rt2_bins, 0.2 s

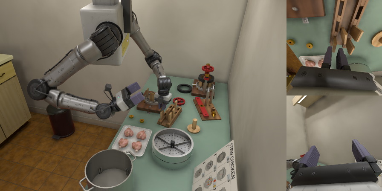R 199 -324 1257, 82 28 49, 28 -96 9, 94. L 310 4 945, 0 1 -100, 92 -40 -1, 16. Base. Camera 308 -1129 1757, -9 84 -54, 99 11 0

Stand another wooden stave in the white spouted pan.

0 128 128 128 128 128 128 0 128 127 126 128 128 128 211 128 128 128
